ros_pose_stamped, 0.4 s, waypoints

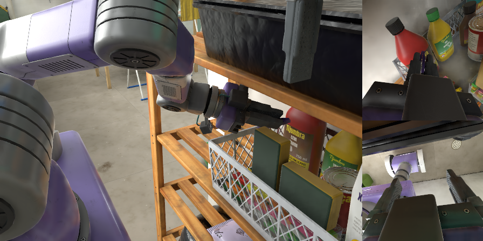R 315 -291 1222, 0 0 -100, 0 -100 0, 94. L 534 7 1014, 83 -48 -29, -56 -62 -55, 13. Camera 81 -453 1313, 40 81 -43, 89 -46 -4
right_pose: {position: {x: 0.3154, y: -0.2914, z: 1.2223}, orientation: {x: 1.000, y: 0.000, z: 0.000, w: 0.000}}
right_gripper: {position: 0.0940}
left_pose: {position: {x: 0.5338, y: 0.0066, z: 1.0138}, orientation: {x: -0.676, y: 0.434, z: -0.595, w: 0.025}}
left_gripper: {position: 0.0131}

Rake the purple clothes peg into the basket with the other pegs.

right_pose: {position: {x: 0.3154, y: -0.2915, z: 1.2221}, orientation: {x: 1.000, y: 0.000, z: 0.000, w: 0.000}}
left_pose: {position: {x: 0.5386, y: -0.0139, z: 0.9626}, orientation: {x: -0.671, y: 0.540, z: -0.505, w: 0.057}}
left_gripper: {position: 0.0080}
